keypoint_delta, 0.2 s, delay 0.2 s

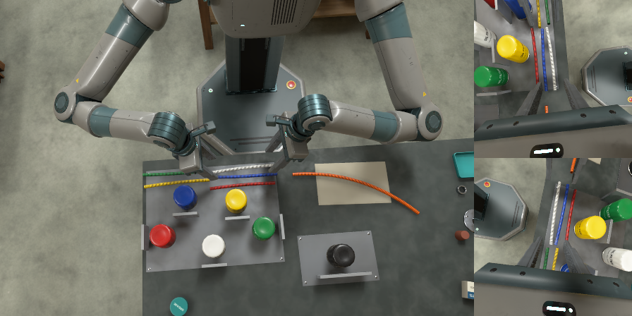R -79 1030 280, 34 94 -9, 12 -14 -98, 55. L 99 1030 303, -31 94 -17, -12 14 98, 56. Base. Camera 1089, 0 96 29, 100 0 0

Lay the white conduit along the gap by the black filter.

R501500501 L501501500500500501499500501 B500500500
